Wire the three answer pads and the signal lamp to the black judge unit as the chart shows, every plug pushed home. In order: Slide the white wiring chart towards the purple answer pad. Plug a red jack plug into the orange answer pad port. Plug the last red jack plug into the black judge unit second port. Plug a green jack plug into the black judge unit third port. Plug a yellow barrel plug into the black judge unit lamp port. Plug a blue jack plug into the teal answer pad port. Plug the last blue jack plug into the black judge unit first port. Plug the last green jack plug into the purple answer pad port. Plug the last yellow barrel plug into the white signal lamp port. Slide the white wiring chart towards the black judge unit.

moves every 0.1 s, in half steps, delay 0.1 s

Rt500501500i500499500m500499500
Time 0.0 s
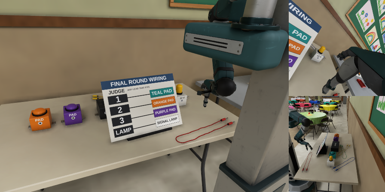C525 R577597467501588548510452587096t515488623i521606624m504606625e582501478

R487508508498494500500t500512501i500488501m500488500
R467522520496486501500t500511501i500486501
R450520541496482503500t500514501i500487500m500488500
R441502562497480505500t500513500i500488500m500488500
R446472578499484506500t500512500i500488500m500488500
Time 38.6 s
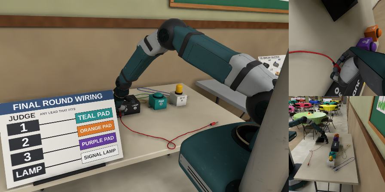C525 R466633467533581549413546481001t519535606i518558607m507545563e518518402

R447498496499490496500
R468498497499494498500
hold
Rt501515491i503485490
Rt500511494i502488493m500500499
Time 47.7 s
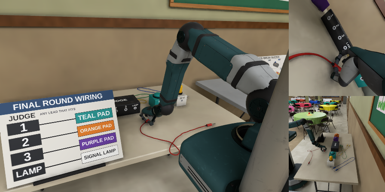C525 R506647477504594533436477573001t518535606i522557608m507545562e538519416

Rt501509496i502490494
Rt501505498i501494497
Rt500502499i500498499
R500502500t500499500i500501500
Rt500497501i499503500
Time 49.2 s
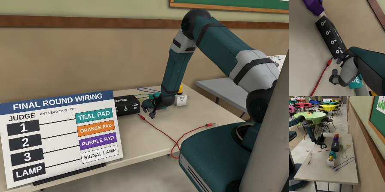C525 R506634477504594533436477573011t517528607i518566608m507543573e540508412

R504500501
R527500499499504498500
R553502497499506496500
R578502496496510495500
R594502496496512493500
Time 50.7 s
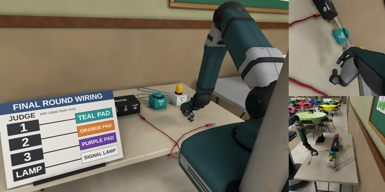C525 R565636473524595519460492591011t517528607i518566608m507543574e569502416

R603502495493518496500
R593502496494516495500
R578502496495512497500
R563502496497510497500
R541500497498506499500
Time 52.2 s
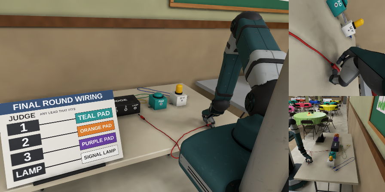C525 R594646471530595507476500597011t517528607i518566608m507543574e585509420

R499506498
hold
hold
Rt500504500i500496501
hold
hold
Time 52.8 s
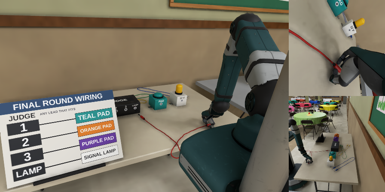C525 R594647471530595507477500597008t517530606i518564607m507543574e585510420

Ri500496501
Rt500502500i500496501
Rt500498500i500496501
Rt501498500i500500501
Rt501506497i501495498m500500499
Rt502514493i502489493m500500497
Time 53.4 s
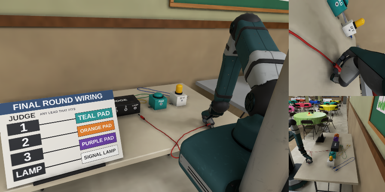C525 R594647471530595508476500597005t517531606i518559607m507543574e585510420

Rt502518490i503484490
Rt502515492m500500497
Rt502515493i504483491m500500497
Rm500500497
Rm500500497
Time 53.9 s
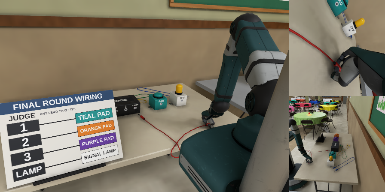C525 R594648471530595508477500597000t518536604i519559606m507543570e585510420

Rm500500497
R502496499
R502478499499498498500m500500497
R493456506499496498500t501513493i503484490
R475440515501492498500t501509496i503488493m500501497
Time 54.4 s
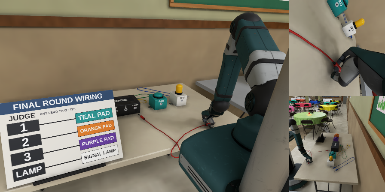C525 R594646471531595507476500597000t518536605i518558607m507543565e585509420

R454436530501486498500t501505498i502491495
R437440541503480495500t501504498i499492495
R423444543503478495500t501505498m500501499
R415446539503478497500m500501500
R408446528504480499500
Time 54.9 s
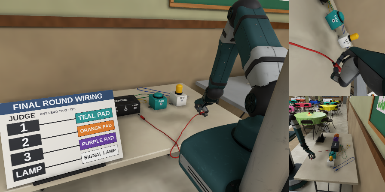C525 R582631479532594513463500593001t518535605i519558607m507545562e577498414

R404450515504482501500
R402450507502482501500
R402452501499482502500
R408456497494484502500
R415462493487484499500
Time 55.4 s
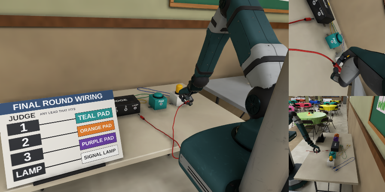C525 R559618483529593521448498585002t518534606i519558607m507545562e566491407

R429468493484486496500t501509496i501491494
R444476495482488497500t501507497i501493495
R463486496487492498500
R480494497
hold
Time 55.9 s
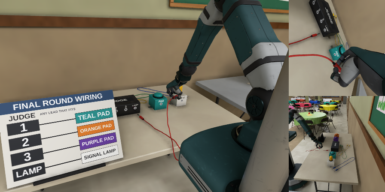C525 R543610482530595513439509578002t518534606i518558607m507545562e560487403

hold
R500500500
B503500502
B511500508
B523500518
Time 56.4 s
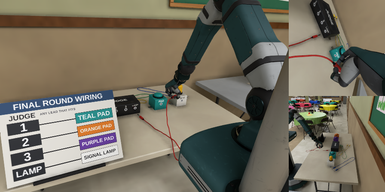C525 R541610482529595512438509578002t518534606i518558607m507545562e559487403

B536501528
R497502503 B546502537
B555502543
B562503546
B567503550
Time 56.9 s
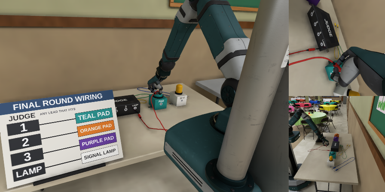C525 R514610496528595516429509570002t518534606i518558607m507545562e544487418

B568503552
B567503551
R500500498 B564503550
B559503545
B551502538
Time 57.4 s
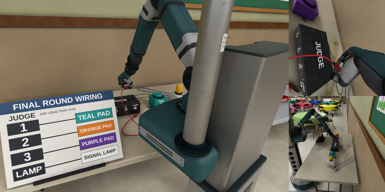C525 R469610512524595520417509556002t518534606i518558607m507545562e513487440

B540501530
R502498498500500500500 B529501522
B517501513
R504498500
hold
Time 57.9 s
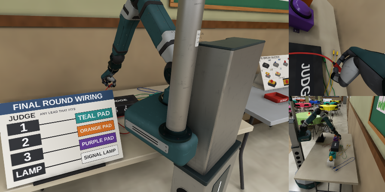C525 R446610517523595522413510548002t518534605i518558607m507545562e494487450

R502498498
hold
hold
hold
hold
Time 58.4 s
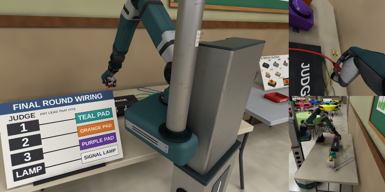C525 R447610517523595522413509549002t518534605i518558607m507545562e494487451

R502502480500496498500
R505504458500492498500
R510506433498488496500
R510508415499484494500
R502510398497478492500
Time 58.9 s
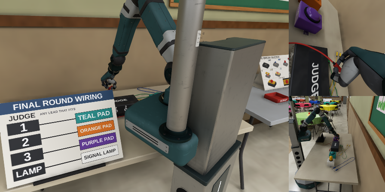C525 R449611507524594524410512543002t518534605i518558607m507545562e494484448

R492510390497474492500t501508497i502491495
R476508391495470489500t501510495i502489493
R460508395493466487500t502512494i503487492
R442504405493466487500t502514493i503486491
R429504414494464485500t502515493i504484490
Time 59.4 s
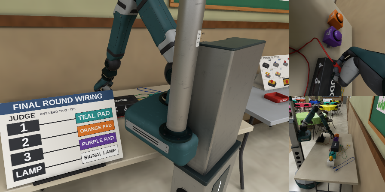C525 R444613481526593527404521518002t518535605i518558607m507545562e491480437

R414500424494464485500t502516492i504484489
R403500431494466485500t502517492i504482489
R395498436494468485500i504482488
R392498440494470483500
R394500442496472485500
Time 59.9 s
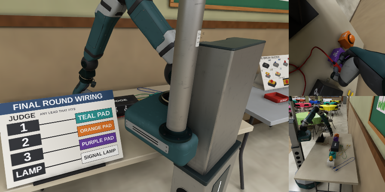C525 R421613464529590531407534488001t518535605i518557607m507545562e480483430

R396506442495474487500
R398512438497478492500t501515493i504484489
R402518439498480496500t501517491i504482487
R408528437498484500500
R413536436500488504500
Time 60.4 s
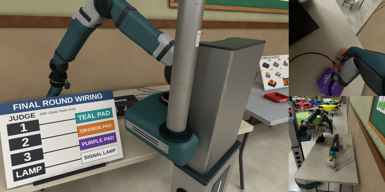C525 R395616449531588535415542468001t518535605i518557607m507545562e465495424

R421546433499494510500
R427554433498498514500
R436556438498500516500
R444552445498502516500
R455546455498502514500
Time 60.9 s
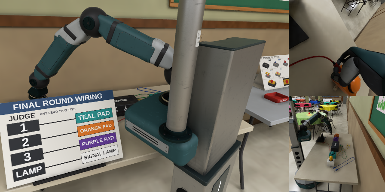C525 R376629434522591535414535464001t518535605i519557607m507545562e454510417

R466542464499502512500
R479538475
R489532489500500504500t502515493i504483488
R496520496t502511496i503486491
R498506498500500502500t501507498i502490494m500500499
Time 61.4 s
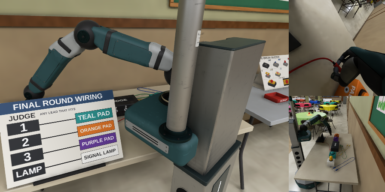C525 R369639427517592534411529464001t518535605i518557607m507545562e449521414

Rt501506498i502491494
hold
Rt501508497m500500501
hold
hold
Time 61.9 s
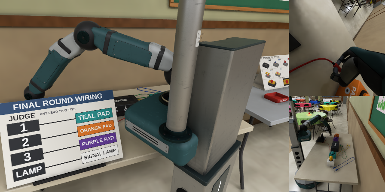C525 R369639427516593534411529464002t518534607i519557607m507545562e449521413

hold
hold
hold
hold
hold
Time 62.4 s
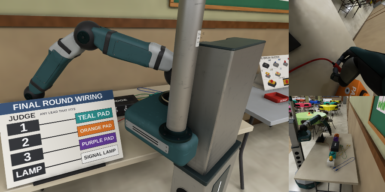C525 R369639427516593534411529464003t518534607i519557607m507545563e449521413

hold
hold
hold
hold
hold
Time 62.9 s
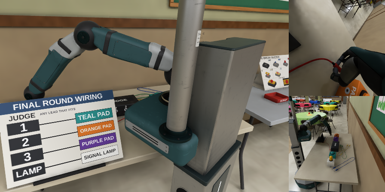C525 R369639427516593534411529464003t518534607i519557607m507545563e449521413

hold
hold
hold
hold
hold
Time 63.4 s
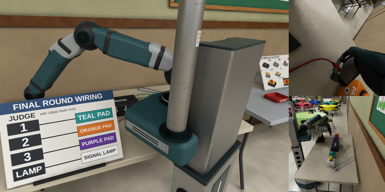C525 R369639427516593534411529464003t518533607i519557606m507545563e449521413

hold
hold
Rt501509496i502492496
hold
hold
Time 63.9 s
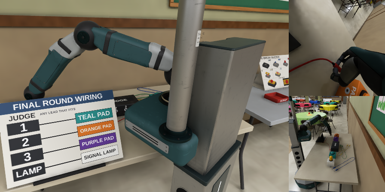C525 R369639427516593534411529464003t518533607i520557606m507545563e449521413

hold
hold
hold
hold
hold
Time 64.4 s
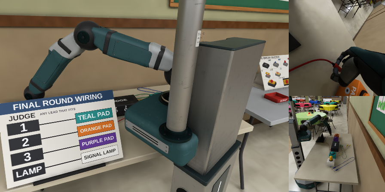C525 R369639427516593534411529464003t517534607i520557607m507545563e449521413

R502500502500502500500
R503500508500506504500
R506498517497510510500
R511498523496514514500
R513498530496516514500
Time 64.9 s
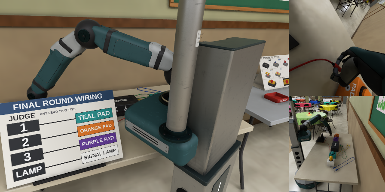C525 R370639429514594532408524469003t517534607i520557607m507545563e449520414

R513498530496516514500
R509498525497514512500
R503498525499510508500t502510495
R497500526
hold
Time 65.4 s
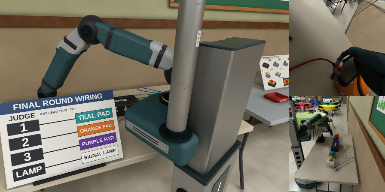C525 R372639436508595529403515479002t517534607i520557607m507545563e451517418

R499500508
hold
hold
hold
hold
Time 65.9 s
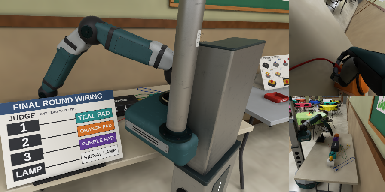C525 R371639437508595529403515480002t518534606i520557607m507545563e451517419

hold
hold
hold
R500500502
R498500504498502500500
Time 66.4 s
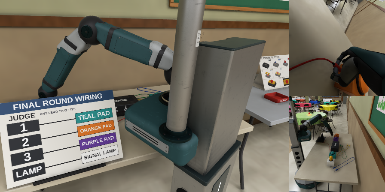C525 R371639437508595529403515480002t518534606i520557607m507545563e451517419

R495500506498502498500
R495500509
R495500511
R497500512500500498500
R497500512t503509496i500492496
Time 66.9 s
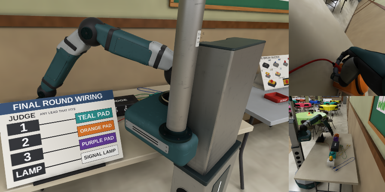C525 R370639439510595529403516481002t518534606i520557607m507545563e451518420

R497500510t503510495i500491495
R497500506t503512494i500490494
R500498504500500500500t503514493i501488492
Rt504516492i503486491
Rt504517491i502484489
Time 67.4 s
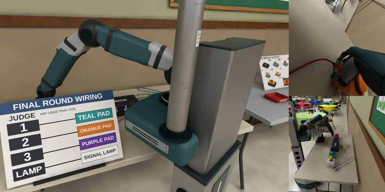C525 R370639441511595529403517481001t519535606i523557607m507545563e451520420

Rt502515492i498486490
Rt503512494i501487492
Rt504514493i503486491
Rt505516491i504484489
Rt504518490i504483488
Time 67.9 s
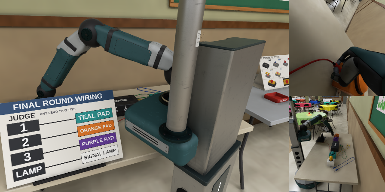C525 R370639440511595529403517480001t517535606i518558608m507545563e451520420

hold
hold
R507500491
R513500477500496500500
R516498466500494500500
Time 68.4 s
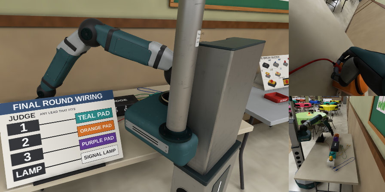C525 R370639439511595529403517480001t517536605i519558608m507545563e451519420

R514498467
R508500479500498500500t503514494i503486491
Rt502509496i502489493m500500499
Rt502507498i502492495
R500500500500500500500
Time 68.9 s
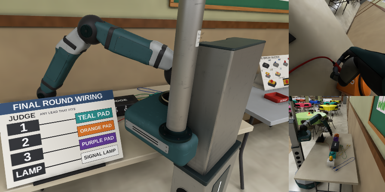C525 R373639434510595530404517477001t519535606i518558607m507545562e451517417

hold
hold
R500500502501496494500
R500498502503492488500
R498498504504488484500
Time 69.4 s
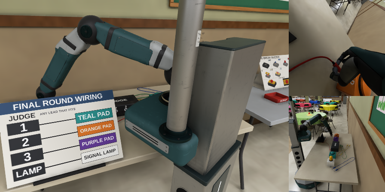C525 R373639434512595530405520475002t520534607i519558607m507545562e451517417

R498498504504486480500
R497500506502486480500
R497500508502488484500
R494500513501492490500
R494500515501496492500
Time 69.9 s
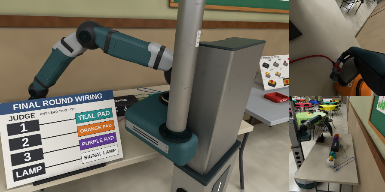C525 R372639436522591535412534466002t520534607i519557607m507545562e450521418

R497500512
hold
hold
hold
Rt500508496m500500501
R498500502
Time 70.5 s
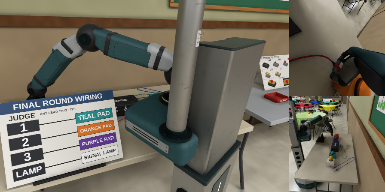C525 R372639438524591535414536465002t520534607i519557607m507545562e449523419

R498500504500500502500
R495500508
R495500509500500500500
R495500511
R497500512
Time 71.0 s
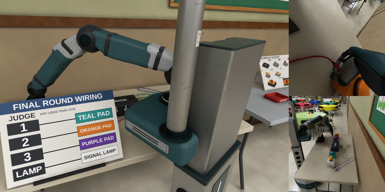C525 R371639439524591535414536465002t519534606i519557607m507545563e449524419

R497498512500500500500
R497498510
R498498504500500500500
hold
Ri501491495
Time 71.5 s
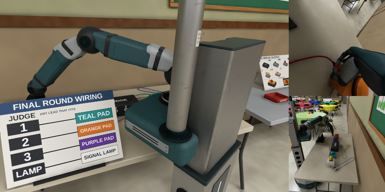C525 R370639441524590536414537465002t519534606i519558607m507545563e449525420

Rt500508496
R500500502
hold
R500500504t500509496
R497500510t500511495i502489494
R496500514t500513493i502487492
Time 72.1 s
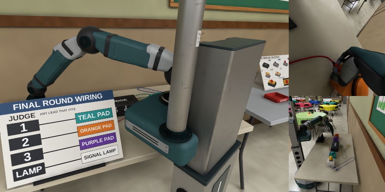C525 R370639441524590536414537465002t519534606i519557607m507545563e449526420

R496500514500500498500t501515492i502486491
R494500513t501517491i501485490
R495500509t501519490i502483488
R497498510
Rt501518490
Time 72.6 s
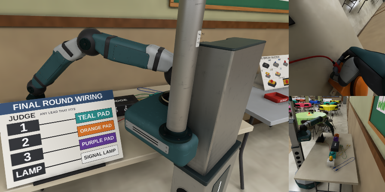C525 R369639443525590536414538465001t519535606i519557607m507545563e448528421

hold
hold
R495498507
hold
R495498511
R492498515
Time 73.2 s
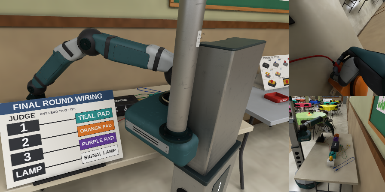C525 R369639444525590536414538465001t520535606i519557607m507545563e448528421

R492498519500502500500
R492500517
R492500515
R492498515500500498500
hold
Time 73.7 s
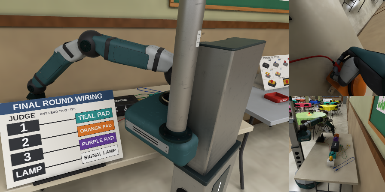C525 R368639446525590536414538465001t520535605i519557607m507545563e448530423

R492498513
R492498515500502502500
hold
Ri503484490
R495498507t500509496i501492496
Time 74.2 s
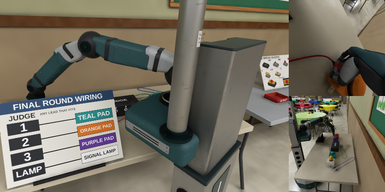C525 R368639446525589537415539465001t521535605i519557607m507545563e448530423

R500498500t500499500i501500500
R500498496500500500500t500497500i501502500
R502500496t500496500i500504500
R501494490t499494502i499506500m500499503
R499482488500500500500t497495501i498507500m500499505
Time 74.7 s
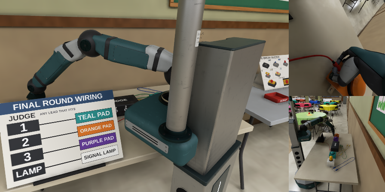C525 R368639446525590537415538464007t521531606i520561608m507545563e448529423

R500468482500498500500t497498500i498504500m500498509
R502458478500496500500i499501500m500499508
R507454477
R506452479500498500500
R506466487500498498500m500500501
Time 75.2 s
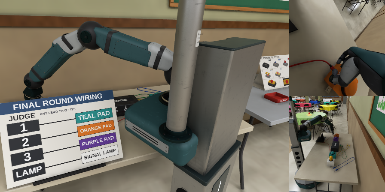C525 R369629441524590537416538462011t518528606i518566608m507543573e450522420

R505484494
hold
R500500500
hold
R500494500
R500480502e500480500
